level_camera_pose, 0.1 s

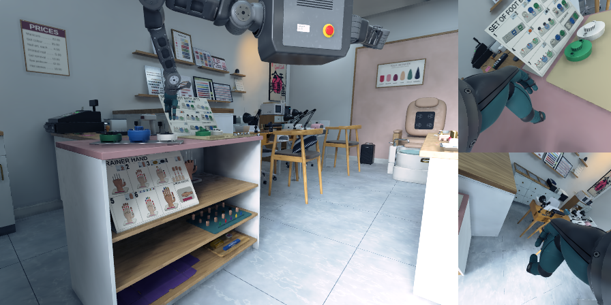R 476 -344 1614, 0 100 1, -24 -1 97, 11, tips 17 29 107, 17 65 108, 7 44 74, -10 40 66. L -299 -3 1265, -1 100 -1, 36 0 -93, 54, tips 15 -12 125, 24 -81 126, 7 -81 125, -10 -40 66. Base. Camera 916, 0 15 99, 100 0 0
R619414653500600501476499597011t500500500i500500500m500500500r500500500 L425499566499600499536500407054t500500500i500500500m500500500r500500500 B500500500

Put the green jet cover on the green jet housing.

Rt500499500r500500499 L432500577499600500545501411055
